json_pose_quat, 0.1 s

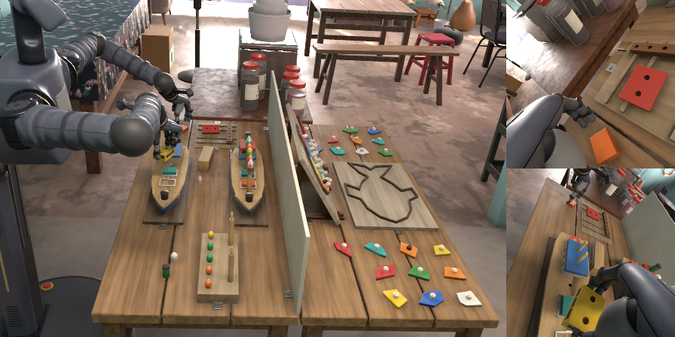R 399 11 157, 0 -1 -100, 47 88 -1, 52, tips 16 14 125, 24 81 125, 7 81 125, -10 43 56, -22 42 51. L 454 496 42, 0 0 -100, -51 -86 0, 60, tips 15 -9 124, 23 -84 125, 6 -84 126, -10 -40 66, -22 -39 59. Camera 467 -1463 914, 13 87 -48, 99 -11 6
{"right": {"position": [0.399, 0.011, 0.157], "rotation": [0.001, -0.242, -0.970, 0.003], "gripper": 0.052, "thumb": [0.016, 0.014, 0.125], "index": [0.024, 0.081, 0.125], "middle": [0.007, 0.081, 0.125], "ring": [-0.010, 0.043, 0.056], "little": [-0.022, 0.042, 0.051]}, "left": {"position": [0.454, 0.496, 0.042], "rotation": [0.001, 0.964, -0.266, 0.002], "gripper": 0.060, "thumb": [0.015, -0.009, 0.124], "index": [0.023, -0.084, 0.125], "middle": [0.006, -0.084, 0.126], "ring": [-0.010, -0.040, 0.066], "little": [-0.022, -0.039, 0.059]}}

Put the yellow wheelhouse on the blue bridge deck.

{"right": {"position": [0.409, 0.062, 0.167], "rotation": [0.002, -0.166, -0.986, -0.001], "gripper": 0.038, "thumb": [0.017, 0.038, 0.120], "index": [0.023, 0.069, 0.124], "middle": [0.006, 0.070, 0.122], "ring": [-0.010, 0.042, 0.056], "little": [-0.021, 0.041, 0.051]}, "left": {"position": [0.453, 0.495, 0.042], "middle": [0.007, -0.084, 0.126], "little": [-0.022, -0.040, 0.059]}}
